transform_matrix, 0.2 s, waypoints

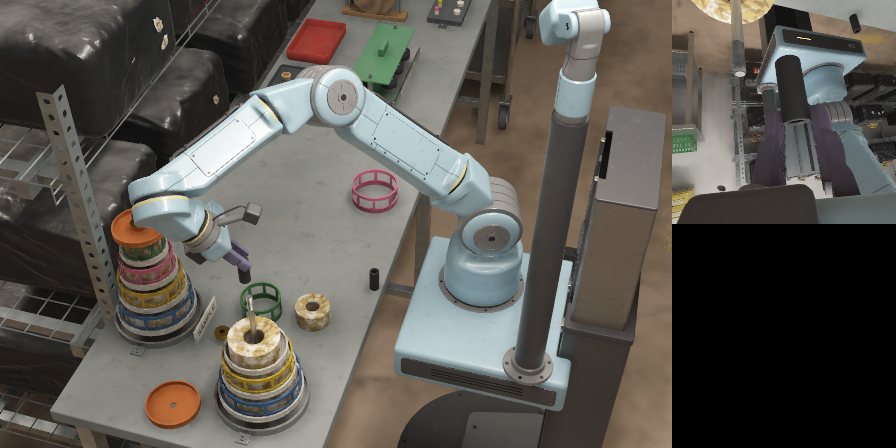R 411 320 319, -49 -29 -82, 50 -86 1, 19. Base. Camera -85 1289 1382, 24 -70 -68, -95 -30 -3
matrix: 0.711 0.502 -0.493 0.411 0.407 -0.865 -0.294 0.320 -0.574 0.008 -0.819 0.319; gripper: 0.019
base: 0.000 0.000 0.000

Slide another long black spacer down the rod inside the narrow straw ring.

matrix: 0.711 0.501 -0.494 0.415 0.406 -0.865 -0.293 0.356 -0.574 0.008 -0.819 0.328; gripper: 0.009
